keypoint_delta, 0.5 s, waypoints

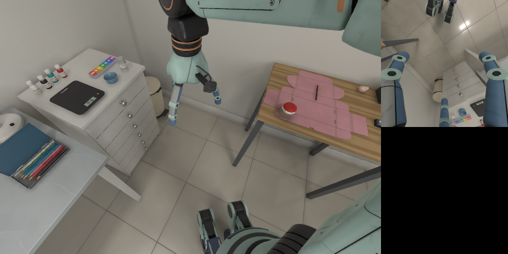R -6 336 317, 1 100 -2, -100 1 -1, 142, tips 0 -82 146, 70 40 147, -71 41 147. Base. Head -10 56. Camera 635, 0 83 56, 100 0 0

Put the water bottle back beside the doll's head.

R500500500500500501500499499t500501500i500500500m500500500 B429570594
